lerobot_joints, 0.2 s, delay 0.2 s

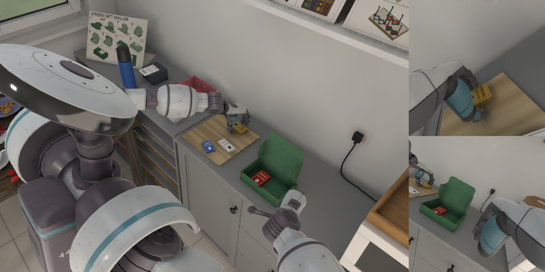R joints 66 69 -85 132 7 -49 84, 562 -190 958, 27 18 -95, 94 15 30, 0, tips 30 54 100, 26 60 154, 9 54 93. L joints 64 47 -69 78 36 -41 45, 839 332 835, 12 0 -99, -99 2 -12, 69, tips 21 -13 153, 30 -102 154, 6 -102 155. Torso joints 546. Base. Camera -77 -515 1958, 46 56 -69, 77 -64 -1
{"right_j1.pos": 66.2, "right_j2.pos": 68.9, "right_j3.pos": -85.1, "right_j4.pos": 131.8, "right_j5.pos": 7.1, "right_j6.pos": -49.4, "right_j7.pos": 84.1, "right_grip.pos": 0, "right_thumb_x.pos": 29.8, "right_thumb_y.pos": 54.4, "right_thumb_z.pos": 99.8, "right_index_x.pos": 25.8, "right_index_y.pos": 60.0, "right_index_z.pos": 153.7, "right_middle_x.pos": 8.9, "right_middle_y.pos": 54.0, "right_middle_z.pos": 92.8, "left_j1.pos": 64.1, "left_j2.pos": 46.7, "left_j3.pos": -69.4, "left_j4.pos": 78.3, "left_j5.pos": 36.3, "left_j6.pos": -40.9, "left_j7.pos": 45.1, "left_grip.pos": 58, "left_thumb_x.pos": 21.1, "left_thumb_y.pos": -13.0, "left_thumb_z.pos": 153.1, "left_index_x.pos": 30.0, "left_index_y.pos": -102.5, "left_index_z.pos": 154.4, "left_middle_x.pos": 5.6, "left_middle_y.pos": -102.4, "left_middle_z.pos": 154.5, "t1.pos": 546.4, "forward.pos": 0.0, "left.pos": 0.0, "turn_left.pos": 0.0}

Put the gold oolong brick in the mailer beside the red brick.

{"right_j1.pos": 66.2, "right_j2.pos": 68.9, "right_j3.pos": -85.2, "right_j4.pos": 131.8, "right_j5.pos": 7.1, "right_j6.pos": -49.4, "right_j7.pos": 84.1, "right_grip.pos": 0, "right_thumb_x.pos": 30.6, "right_thumb_y.pos": 54.3, "right_thumb_z.pos": 100.1, "right_index_x.pos": 25.7, "right_index_y.pos": 59.4, "right_index_z.pos": 153.8, "right_middle_x.pos": 8.7, "right_middle_y.pos": 53.8, "right_middle_z.pos": 93.1, "left_j1.pos": 64.1, "left_j2.pos": 46.7, "left_j3.pos": -69.3, "left_j4.pos": 78.2, "left_j5.pos": 36.1, "left_j6.pos": -40.9, "left_j7.pos": 45.1, "left_grip.pos": 44, "left_thumb_x.pos": 20.9, "left_thumb_y.pos": -23.3, "left_thumb_z.pos": 153.1, "left_index_x.pos": 30.0, "left_index_y.pos": -93.2, "left_index_z.pos": 154.4, "left_middle_x.pos": 5.6, "left_middle_y.pos": -93.1, "left_middle_z.pos": 154.6, "t1.pos": 546.4, "forward.pos": 0.0, "left.pos": 0.0, "turn_left.pos": 0.0}
